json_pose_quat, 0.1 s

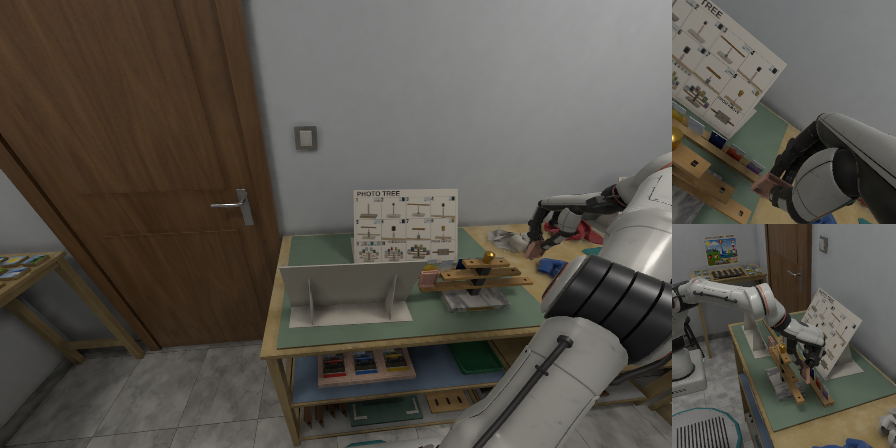R 523 -532 223, 2 -1 -100, 100 -2 2, 7, tips 21 50 176, 34 77 178, 9 79 178, -15 61 80, -31 59 73. Base. Camera 30 145 636, 84 -8 -53, -9 -100 0
{"arm": {"position": [0.523, -0.532, 0.223], "rotation": [0.011, 0.713, 0.701, 0.006], "gripper": 0.007, "thumb": [0.021, 0.050, 0.176], "index": [0.034, 0.077, 0.178], "middle": [0.009, 0.079, 0.178], "ring": [-0.015, 0.061, 0.080], "little": [-0.031, 0.059, 0.073]}, "base": [0.000, 0.000, 0.000]}

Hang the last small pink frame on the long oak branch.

{"arm": {"position": [0.516, -0.532, 0.189], "rotation": [0.014, 0.714, 0.700, 0.003], "gripper": 0.000, "thumb": [0.023, 0.068, 0.171], "index": [0.031, 0.068, 0.175], "middle": [0.009, 0.072, 0.174], "ring": [-0.015, 0.062, 0.079]}}
